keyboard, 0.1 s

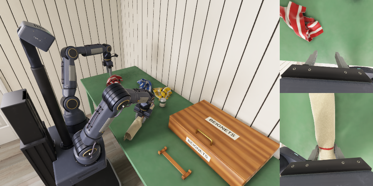R -3 724 777, -20 97 17, 87 25 -43, 46. L -279 593 1246, 0 100 0, 53 0 -85, 60. Base. Camera 794, 0 55 84, 100 1 0

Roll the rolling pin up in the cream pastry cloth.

R> d3 s6 e4 j1 x8
